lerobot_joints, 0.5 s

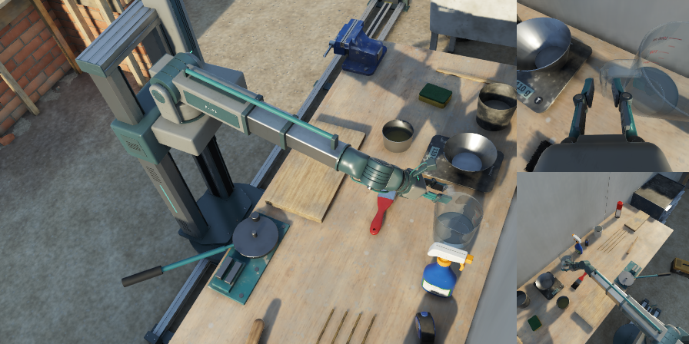R joints 6 84 109 150 44 -44 -60, 924 13 968, 72 40 -57, 51 -86 4, 30. Torso joints 679. Camera 1028 -808 2161, -42 45 -78, 86 48 -18
{"j1.pos": 6.4, "j2.pos": 84.3, "j3.pos": 109.3, "j4.pos": 149.7, "j5.pos": 43.8, "j6.pos": -44.0, "j7.pos": -59.6, "grip.pos": 31, "t1.pos": 679.2}

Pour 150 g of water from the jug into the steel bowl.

{"j1.pos": 5.5, "j2.pos": 83.4, "j3.pos": 117.2, "j4.pos": 157.3, "j5.pos": 43.8, "j6.pos": -42.8, "j7.pos": -59.5, "grip.pos": 31, "t1.pos": 679.3}
